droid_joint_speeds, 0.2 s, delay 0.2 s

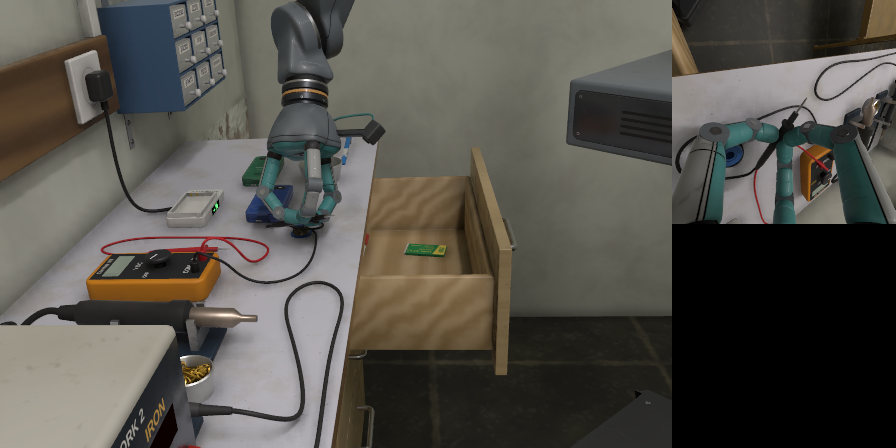R joints -42 62 91 41 47 -116, 371 460 225, -35 38 -85, -9 89 44, 3, tips 0 -15 132, 7 4 131, -5 4 131. Torso joints 541. Camera -267 898 552, 73 -56 -39, -63 -77 -7

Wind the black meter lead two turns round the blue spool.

[-0.05, 0.04, -0.05, -0.48, 0.24, -0.27, 1.00, 0.000, 0.000, 0.000, 0.000, 0.000, 0.000, 0.000, 0.000, 0.000, 0.000]
